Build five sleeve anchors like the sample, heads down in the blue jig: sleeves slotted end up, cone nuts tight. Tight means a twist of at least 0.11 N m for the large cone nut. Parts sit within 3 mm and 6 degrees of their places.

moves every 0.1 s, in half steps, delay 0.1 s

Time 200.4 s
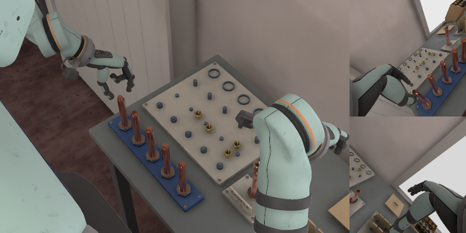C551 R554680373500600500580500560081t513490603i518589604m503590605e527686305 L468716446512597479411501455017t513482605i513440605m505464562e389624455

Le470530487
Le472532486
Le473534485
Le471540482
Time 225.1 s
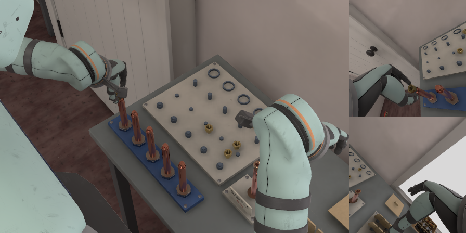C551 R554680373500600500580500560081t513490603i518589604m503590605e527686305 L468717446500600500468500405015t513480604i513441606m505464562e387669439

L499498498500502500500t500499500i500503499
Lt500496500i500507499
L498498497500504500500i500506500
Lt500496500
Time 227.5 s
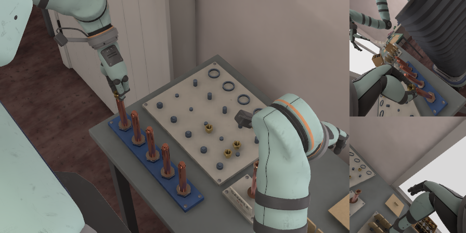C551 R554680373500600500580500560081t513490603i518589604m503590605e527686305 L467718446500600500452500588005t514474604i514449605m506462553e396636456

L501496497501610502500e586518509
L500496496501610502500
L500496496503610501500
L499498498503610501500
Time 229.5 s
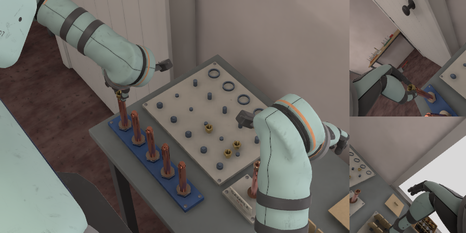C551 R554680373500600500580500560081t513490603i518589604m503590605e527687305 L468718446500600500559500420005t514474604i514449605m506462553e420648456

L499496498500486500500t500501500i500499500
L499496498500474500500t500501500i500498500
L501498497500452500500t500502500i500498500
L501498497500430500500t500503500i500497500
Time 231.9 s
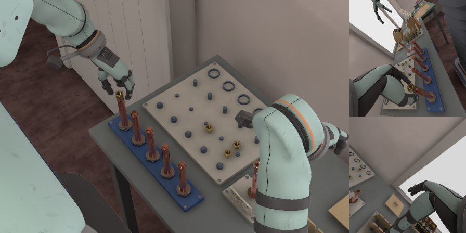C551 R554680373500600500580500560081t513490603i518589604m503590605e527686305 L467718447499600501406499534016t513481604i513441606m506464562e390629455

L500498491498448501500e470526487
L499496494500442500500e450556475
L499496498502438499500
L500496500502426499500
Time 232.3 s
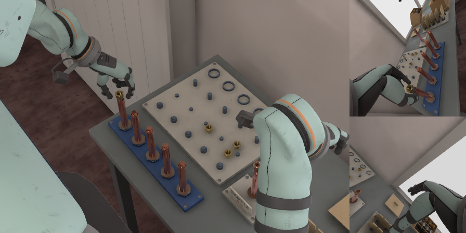C551 R554680373500600500580500560081t513490603i518589604m503590605e527686305 L467718446499600499400499494016t513481604i513441606m506464562e385632453

L502496499502410499500
L503496501503400498500
L501496502502396499500
L499496498503408501500
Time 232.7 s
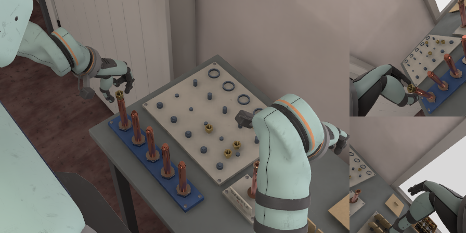C551 R554680373500600500580500560081t513490603i518589604m503590605e527686305 L468718446500600499427500432016t513481604i513441606m506464562e380649447

L500498496503430501500
L500498496501454502500
L500498496501474502500
L500498496501488502500
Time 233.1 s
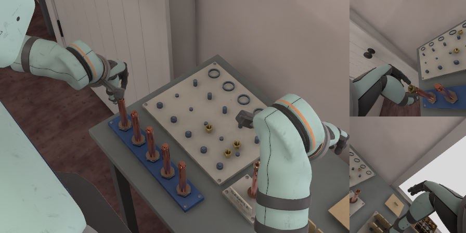C551 R554680373500600500580500560081t513490603i518589604m503590605e527686305 L468717446501600499465500406016t513481604i513441606m506464562e386666440

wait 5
L501498497
hold
hold
Li500501500
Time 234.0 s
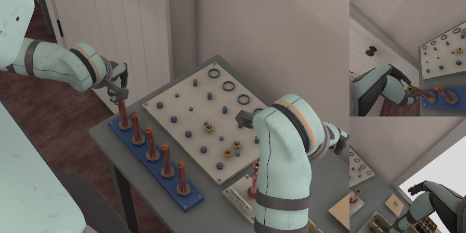C551 R554680373500600500580500560081t513490603i518589604m503590605e527686305 L468718446500600500468500405016t513481604i513441606m506464562e387669439

Lt500496500i500505500
L496496497500502500500
L496496497500504500500i500506500
L499498498500504500500t500496500i500506500
Li500506500
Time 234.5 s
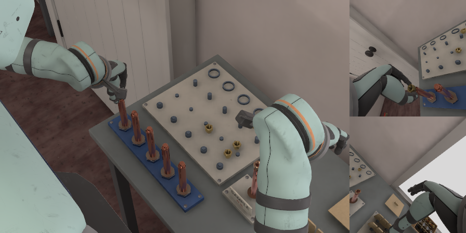C551 R554680373500600500580500560081t513490603i518589604m503590605e527686305 L468718446500600500466500406010t513477604i513446606m506464562e386668440

L499496498500504500500t499497500i500506500
L499496498502510499500t499500500i500503499
L499498498502516499500t500496499i501506498m500500499
L500498496500536500500t501491497i502509496m500500497
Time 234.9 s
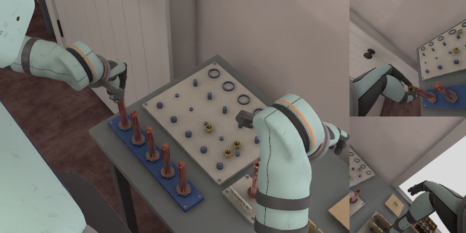C551 R554680373500600500580500560081t513490603i518589604m503590605e527686305 L468718446500600500461500408007t513476605i513449606m506464562e386666440

L498496497500558500500t501489497i502510496e475428530
L499496498500582500500m500500497
L499498498498600501500t500489497i501511497m500500497
L499498498498608501500
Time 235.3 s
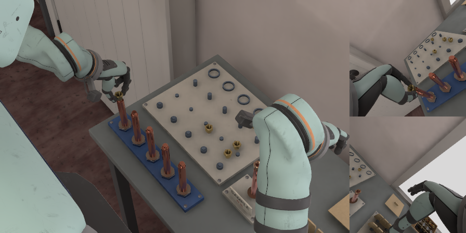C551 R554680373500600500580500560081t513490603i518589604m503590605e527686305 L468718446499600500422500438006t514475604i514450605m506463559e381653446

L499496498497604499500m500500497
L500496500499584498500
L500496500499564498500
L499496498500554500500i502511496m500500498
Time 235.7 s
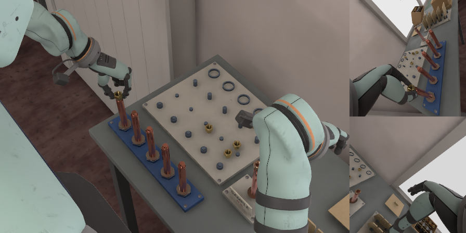C551 R554680373500600500580500560081t513490603i518589604m503590605e527686305 L468718446499600500400499503005t513475604i513450606m506463556e384634452

L499496503500552500500
L500498500501564502500e514518504
L501496497500582500500t500490497m500499498
L499496494497596499500
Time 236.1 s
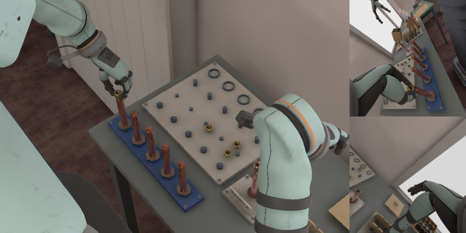C551 R554680373500600500580500560081t513490603i518589604m503590605e527686305 L467718446498600501412498547005t513475604i513451605m506463554e390629455

L502496495497606499500
L503496496499610498500
L503496496500610500500
L501496497501610502500e585520508
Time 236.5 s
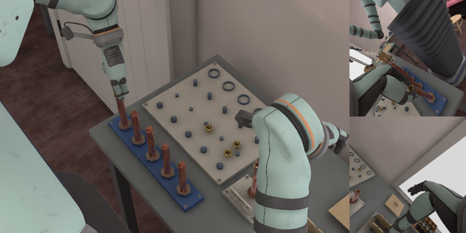C551 R554680373500600500580500560081t513490603i518589604m503590605e527686305 L468718446501600500471501596006t513475604i513450605m506462553e399639456

L501496497503610501500
L500496496503610501500
L498496497503610501500
L499498498503610501500
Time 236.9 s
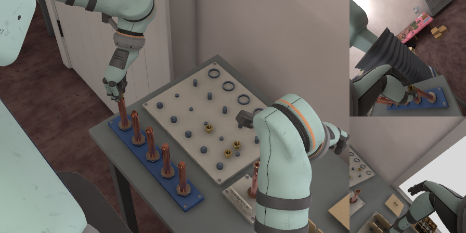C551 R554680373500600500580500560081t513490603i518589604m503590605e527686305 L468718446501600499551500586006t513475604i513450605m506462553e416643457

L500498500504610503500
L500496500504610503500e546494497
L501496497503610501500
L501496497502610499500
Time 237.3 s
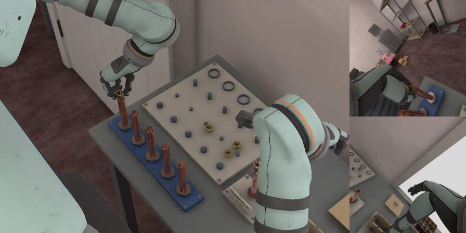C551 R554680373500600500580500560081t513490603i518589604m503590605e527686305 L468718446500600499598500520006t513475604i513450605m506462553e426644456

L499498498502610499500
L497498499503608501500
L499496498503608501500
L500498496500586500500
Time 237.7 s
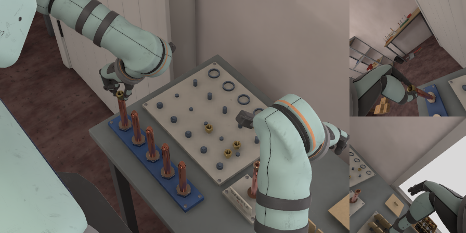C551 R554680373500600500580500560081t513490603i518589604m503590605e527686305 L468718446500600500580500440006t513475604i513450605m506462553e425646456

L498498497500542500500
L499496498
hold
L501496497500500500500
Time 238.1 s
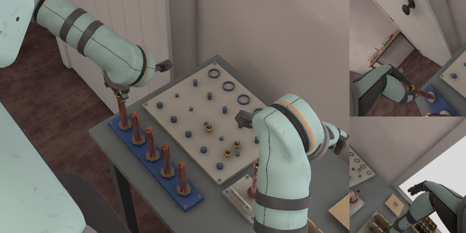C551 R554680373500600500580500560081t513490603i518589604m503590605e527686305 L468718446500600500560500420006t513475604i513450605m506462553e420649456

hold
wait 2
L499498498500498500500t500491498i501509497
L499498498500494500500t500497499i501503499
L499496498502486499500t500501500i500499500
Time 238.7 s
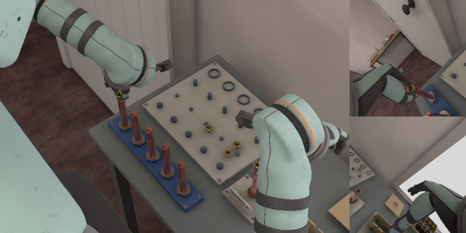C551 R554680373500600500580500560081t513490603i518589604m503590605e527686305 L468718446500600500560500420006t513475604i513450605m506462553e420649456

L499496498502474499500t500501500i500499500
L499498498500452500500t500502500i499498500
L501498497500430500500t500502500
L501496497500414500500t501505500i500494500m500500501
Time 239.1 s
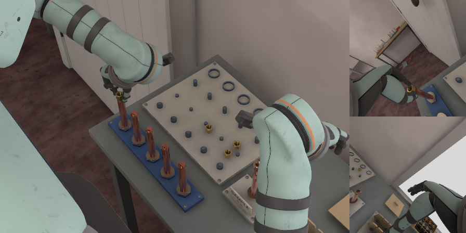C551 R554680373500600500580500560081t513490603i518589604m503590605e527686305 L467719446500600500576500435009t513477604i513448606m506462553e423647456

L499494498500404500500t500505500i500492499m500502503
L499494498500400500500i500494499m500501506
L499496498500398500500t500501500i500497500
L499496498499398498500t500499500m499500505
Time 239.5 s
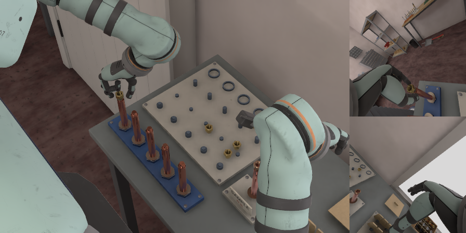C551 R554680373500600500580500560081t513490603i518589604m503590605e527686305 L468718446500600501600500500016t513481604i513442605m506464556e428643456

L499496498499400498500m499500504
L497498499500400500500
L497498499500400500500m500500502
L498496497499400498500
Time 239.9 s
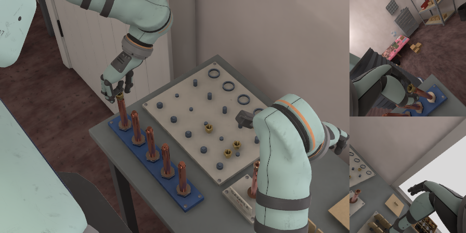C551 R554680373500600500580500560081t513490603i518589604m503590605e527686305 L468718446500600501571500571016t513481604i513440606m505464561e423642457

L498496497499400498500
L498498497499400498500
L498498497499400498500
L496496497502400499500
